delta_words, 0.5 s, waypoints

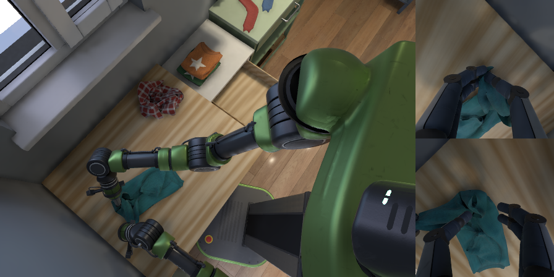R -340 1064 87, -17 98 -6, -37 -1 93, 45, tips 0 -32 145, 12 30 147, -12 30 147. L -262 1100 -69, -13 99 -7, -99 -12 11, 0, tips 0 7 145, 12 -4 146, -12 -5 147. Base. Camera 1918, 3 96 28, 100 -3 0

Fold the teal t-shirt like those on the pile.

R left 21 up 8 near 15 cw 5 tipright 1 close 1t500500500i500501500m500500500 L right 1 down 2 near 4t500475485i500520489m500521489 B500500500
